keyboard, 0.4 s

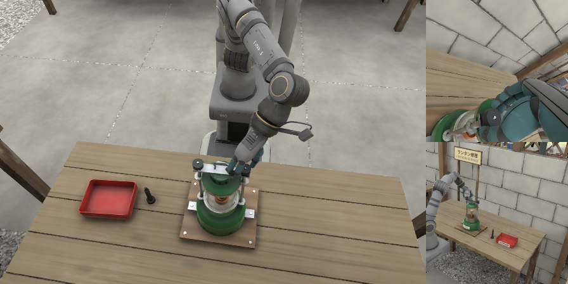R 67 579 351, 0 100 1, -81 0 -59, 32, tips 13 17 104, 17 62 105, 3 61 104. Base. Camera 868, -2 80 60, 100 2 0

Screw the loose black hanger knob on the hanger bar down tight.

> d1 f1 w1 q45 index 1 0 0
